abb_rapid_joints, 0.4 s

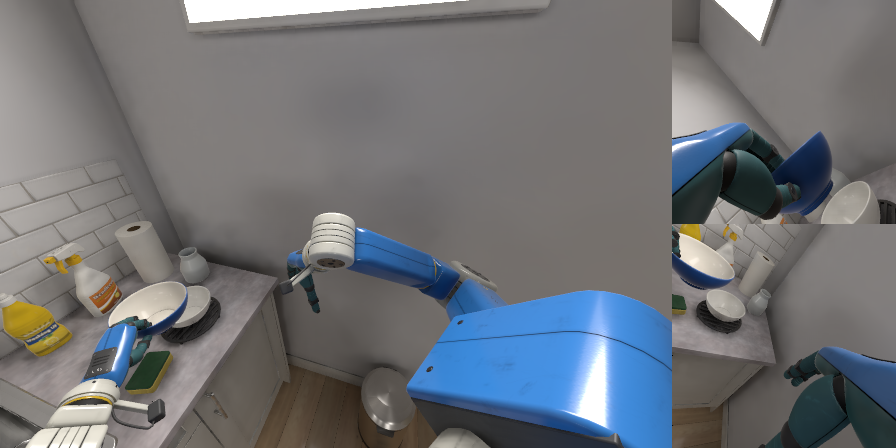R joints 35 54 -21 138 46 -105 58, 473 -187 284, 0 0 -100, 100 0 0, 96, tips 15 -12 123, 21 106 124, 4 106 125. L joints 6 27 -20 124 -9 -40 35, 592 134 230, 72 -15 -68, -66 14 -73, 0, tips 16 -39 123, 20 -54 124, 6 -54 124. Torso joints 783. Base. Head -33 31. Camera 129 -51 686, 71 -47 -52, -55 -84 0
T_ROB_R: MoveAbsJ [35.1,53.7,-20.6,137.9,46.3,-105.0,58.1], vmax, fine, tool0;
T_ROB_R: g_MoveTo 96.0;
T_ROB_R: Set_thumb [15.0,-12.0,123.1];
T_ROB_R: Set_index [21.2,105.6,124.3];
T_ROB_R: Set_middle [4.0,106.3,125.3];
T_ROB_L: MoveAbsJ [6.2,26.8,-20.0,124.0,-8.6,-39.9,34.8], vmax, fine, tool0;
T_ROB_L: g_MoveTo 0.0;
T_ROB_L: Set_thumb [16.0,-39.1,122.9];
T_ROB_L: Set_index [20.3,-53.9,123.9];
T_ROB_L: Set_middle [5.8,-53.7,124.0];
Set_torso [782.5];
Set_base [0.0,0.0,0.0];
Set_head [-33.3,31.4];

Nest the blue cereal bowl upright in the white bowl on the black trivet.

T_ROB_R: MoveAbsJ [35.0,53.7,-20.6,137.8,46.3,-104.9,58.0], vmax, fine, tool0;
T_ROB_L: MoveAbsJ [9.2,25.4,-20.2,119.1,-8.9,-37.9,34.8], vmax, fine, tool0;
T_ROB_L: Set_thumb [21.7,-73.2,104.0];
T_ROB_L: Set_index [19.3,-31.6,112.5];
T_ROB_L: Set_middle [5.1,-41.9,117.1];
